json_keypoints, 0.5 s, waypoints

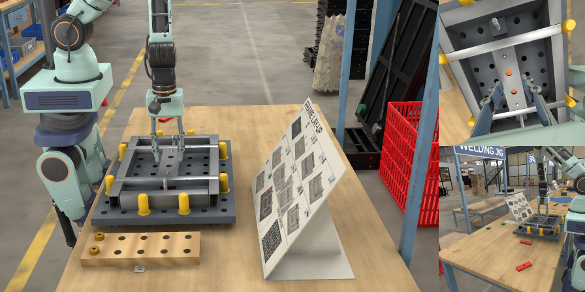R 323 -247 927, 0 0 -100, -100 -3 0, 49. Base. Camera 465 -1492 1523, 0 91 -42, 100 -1 -2
{"arm": {"points": [323.4, -247.5, 1046.7, 357.7, -246.3, 926.7, 288.7, -248.2, 926.8]}, "base": [0.0, 0.0, 0.000]}

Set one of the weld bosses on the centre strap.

{"arm": {"points": [273.4, -363.9, 1062.8, 297.8, -348.6, 942.9, 250.0, -378.7, 942.6]}, "base": [-0.1, -0.2, 0.000]}
